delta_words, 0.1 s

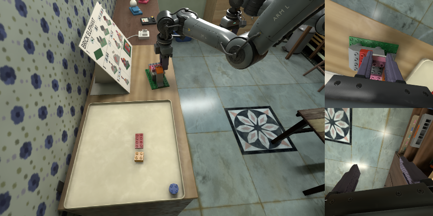R 354 482 854, 0 100 0, -89 0 -45, 94. L 20 517 675, 0 100 0, 27 0 -96, 30. Base. Camera 609, 2 79 61, 100 -3 0

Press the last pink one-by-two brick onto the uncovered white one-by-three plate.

R right 0 L right 1 down 4 close 30 B500500500
